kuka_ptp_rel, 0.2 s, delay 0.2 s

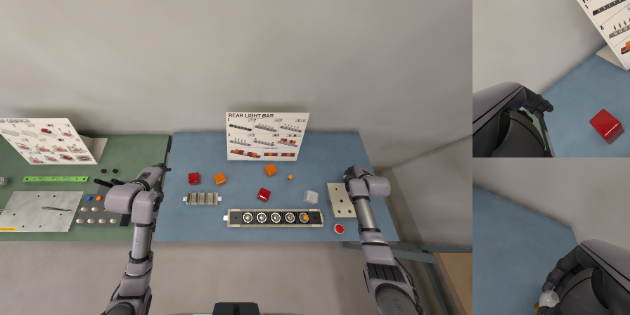R joints 1 35 76 18 -47 30, 466 -580 93, 0 0 -100, 87 -50 0, 16, tips 15 32 124, 22 62 125, 5 63 125, -12 42 56, -28 39 51. L joints -10 14 132 10 -84 10, 400 309 232, 0 0 -100, -100 0 0, 96, tips 15 12 123, 26 -105 124, 5 -106 125, -16 -106 122, -40 -102 103. Torso joints 652. Base. Head 0 66. Camera 220 0 892, 41 0 -91, 0 -100 0

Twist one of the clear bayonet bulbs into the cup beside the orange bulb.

R: PTP_REL {A1 0.42, A2 -0.19, A3 -0.24, A4 -0.09, A5 -0.06, A6 -0.17}
R: GRIP(0.9)
L: PTP_REL {A1 0.37, A2 0.08, A3 -0.21, A4 0.08, A5 -0.05, A6 0.00}
SET_base({forward -31.3, left -1.8, turn_left 1.54})
